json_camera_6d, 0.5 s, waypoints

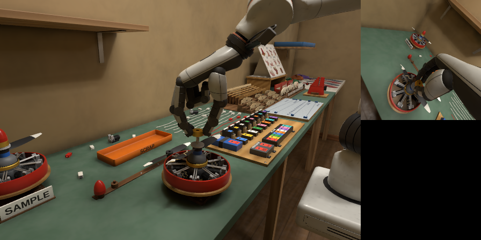R 44 19 552, -1 95 30, -98 -6 17, 20, tips 22 47 176, 33 88 178, 8 88 178, -14 59 81, -31 59 73. Base. Camera 334, 1 -96 -29
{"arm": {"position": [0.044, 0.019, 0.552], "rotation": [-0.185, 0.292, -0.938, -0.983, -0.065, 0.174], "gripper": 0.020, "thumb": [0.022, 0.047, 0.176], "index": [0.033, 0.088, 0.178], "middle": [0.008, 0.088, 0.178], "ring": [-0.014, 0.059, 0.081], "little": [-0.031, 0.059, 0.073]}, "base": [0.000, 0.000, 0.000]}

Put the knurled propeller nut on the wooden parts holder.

{"arm": {"position": [0.044, 0.009, 0.549], "rotation": [-0.185, 0.293, -0.938, -0.983, -0.062, 0.175], "gripper": 0.004, "thumb": [0.022, 0.056, 0.173], "index": [0.033, 0.084, 0.176], "middle": [0.008, 0.082, 0.176], "ring": [-0.015, 0.061, 0.080], "little": [-0.030, 0.059, 0.073]}, "base": [0.000, 0.000, 0.000]}
